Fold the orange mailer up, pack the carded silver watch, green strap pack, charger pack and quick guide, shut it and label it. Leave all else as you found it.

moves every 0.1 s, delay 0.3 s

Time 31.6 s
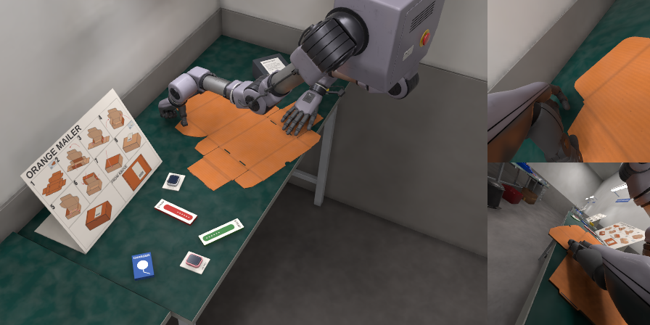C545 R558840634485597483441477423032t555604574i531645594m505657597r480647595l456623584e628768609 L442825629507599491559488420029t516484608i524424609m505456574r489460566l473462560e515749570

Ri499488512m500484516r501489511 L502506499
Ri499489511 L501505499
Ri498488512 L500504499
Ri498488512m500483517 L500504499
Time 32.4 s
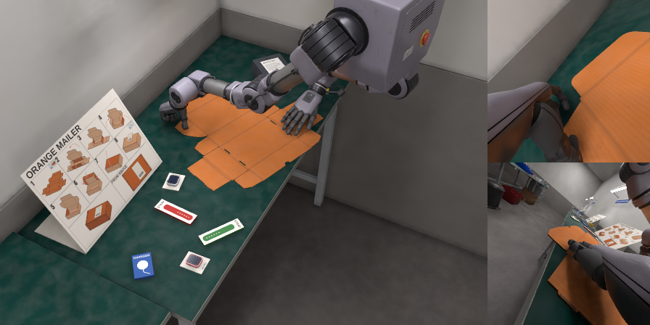C545 R558839634484597483441477423031t555604574i530644596m505655599r480645597l456622586e628768609 L443829628507599491559488420029t516484608i524424609m505456574r489460566l473462560e514748570

Rm500480519 L501504499
R501500499500500500500r501490510 L500500499i500499501
L501500498
Rm500483514r501493506 Li500498501
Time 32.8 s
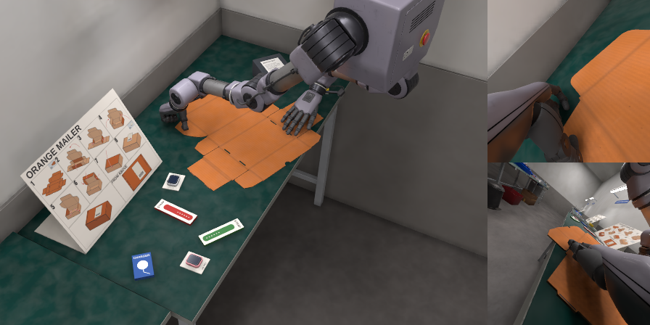C545 R558839634484597482441476423030t555604574i530643597m505655600r480644598l456622586e628768609 L442830629507599491559489420029t516484608i524424609m505456574r489460566l473462560e513748571

Ri499496504m500488509 L502501500
Ri500498503m500490508r500497503
Ri500499501m500491507r500499502
Ri500499501m500491507r500499501
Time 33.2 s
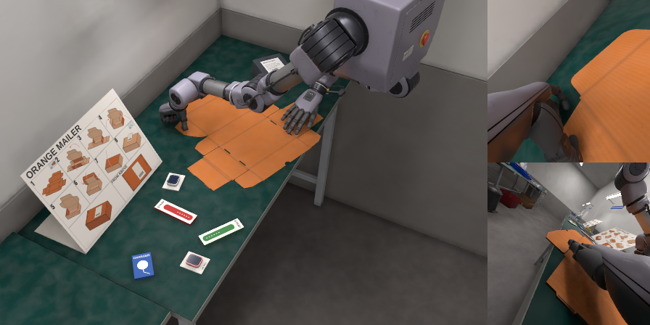C545 R557838633481596479443471423023t555604574i529636604m505647609r481637606l456622586e629768611 L442830628507599491560488420030t516484608i524423609m505456574r489460566l473462560e513748570

Ri500499500m500492507r500500499 L502502500
R501505500i500499500m500490508r500501499 L503503500
Ri500500499m500491508r500501499 L504503500499501499500
Rm500492507r500503497
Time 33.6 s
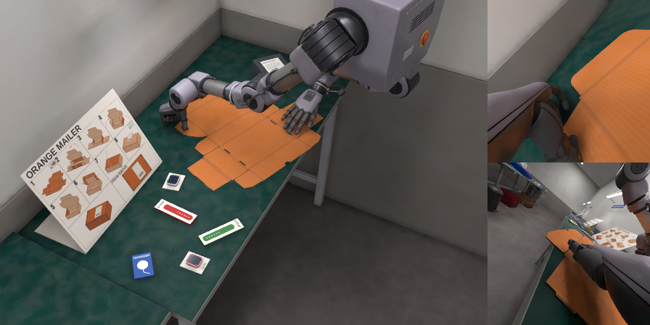C545 R557838633481596479442472423024t555604574i530638603m505648607r481638605l456622586e629768611 L442830628507599491560488420030t516484608i524423609m505456574r489460566l473462560e513748570

Ri500501499m500493507r500504496 L506503498
Ri500502499m500494506r500504496 L510503495i500498502
Rm500494506r500502497 L513503493
Ri500501499 L514503491499500500500
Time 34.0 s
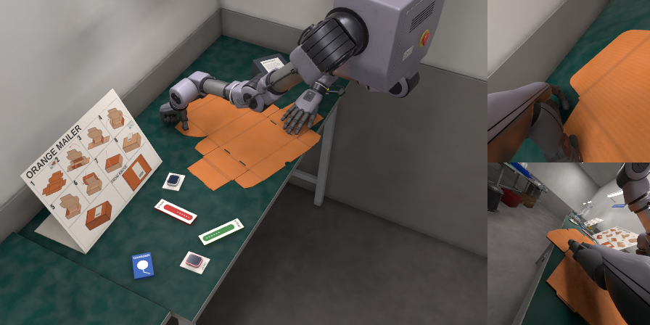C545 R557838633482596480442473423025t555604574i530639601m505650606r480641601l456622586e629768611 L443830628507599490559488420030t516484608i524423609m505456574r489460566l473462560e514749570

Rm500494506 L511504493i500501501
Ri500501499 L508505495
Ri500502498m500495505 Li500506500
Li499507499
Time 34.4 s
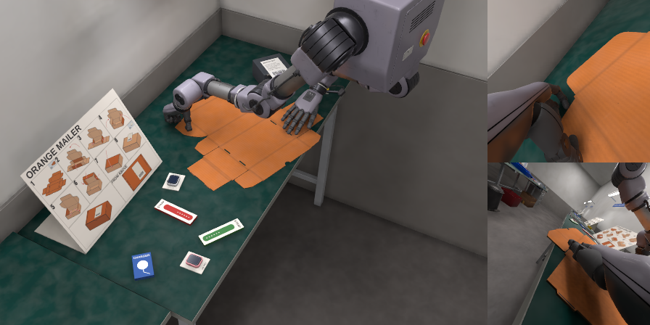C545 R557838634482596480442473423027t555604574i530641599m505651605r480644598l456622586e628768611 L446829627506599491560489420032t516484608i524418611m505456574r489460566l473462560e519753567

Rm500495504 L506505497i499509499
Rm500496504 L505503497i499510499
Rm500496504 L505502497i499511498
L503500498i499509498
Rm500495505 L501497500499501499500
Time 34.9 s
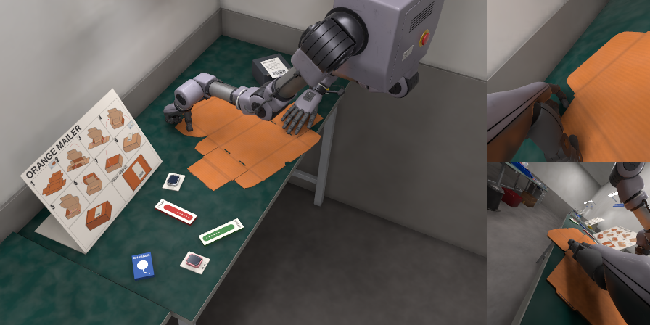C545 R557839634482596481442474423028t555604574i530643597m505652604r480644598l456622586e628768610 L446829626506599491560489421032t516484608i524418611m505456574r489460566l473462560e520753567

L501493500498501498500
Rm500495505 L501491500497500497500
L501491500496500497500i500503499
Rm500495506 L501489500495501497500
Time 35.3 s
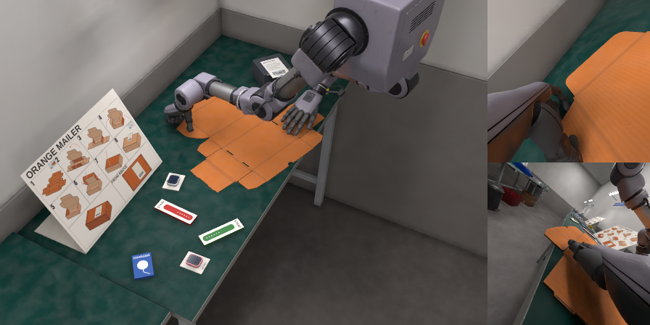C545 R558839633483597481442475423029t555604574i530643597m505653602r480644598l456622586e628768610 L447828626508599489559487421029t516484608i523425610m505456574r489460566l473462560e519753567

L501486500495502496500i500502499
L501484500494502496500
L501483499493503495500i500501499
L501487499495502496500
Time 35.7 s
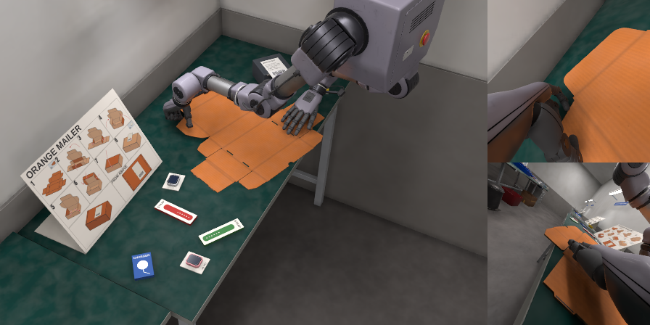C545 R558839633483597481442475423029t555604574i530643597m505654602r480644598l456622586e628768610 L447824625512598483558479421028t516484608i523426610m505456574r489460566l473462560e518751569

Li500500499
hold
L500500500500501500500i500500501
hold
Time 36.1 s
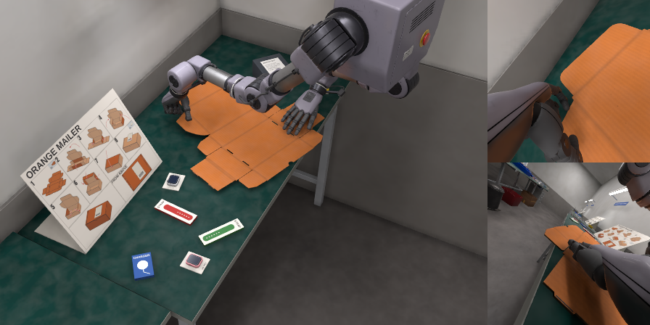C545 R558839633483597481442475423030t555604574i530643597m505654602r480644598l456622586e628768610 L448818625517596476555470422029t516484608i523425609m505456574r489460566l473462560e516749572

Rm500494506
Li500500499
hold
hold
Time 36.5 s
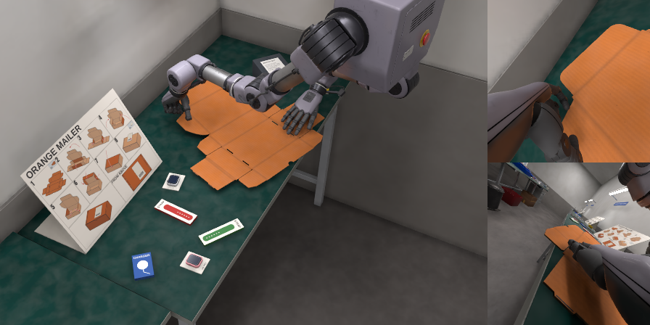C545 R558839633483597481442475423029t555604574i530643597m505654602r480644598l456622586e628768610 L448818625517595475554470421029t516484608i524424610m505456574r489460566l473462560e515749572

Rm500494507 L500500501
hold
hold
hold
R500503499503501497500 L501492499498502499500
